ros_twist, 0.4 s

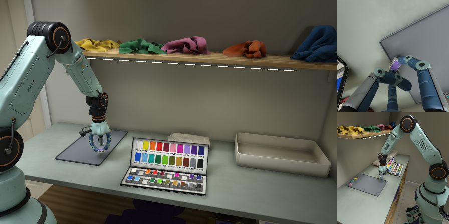R 454 -66 878, 0 0 -100, 83 56 0, 34, tips 0 28 102, 20 11 147, -21 11 147. Base. Camera -494 -592 1476, 91 20 -36, 22 -98 2

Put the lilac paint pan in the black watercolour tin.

twist: {linear: {x: -0.139, y: -0.186, z: 0.001}, angular: {x: 0.01, y: -0.01, z: 0.54}}
gripper: {position: 0.019}
thumb: {thumb_x: 0.000, thumb_y: 0.000, thumb_z: 0.000}
index: {index_x: 0.000, index_y: 0.000, index_z: 0.000}
middle: {middle_x: 0.000, middle_y: 0.000, middle_z: 0.000}
cmd_vel: {linear: {x: 0.000, y: 0.000}, angular: {z: 0.000}}
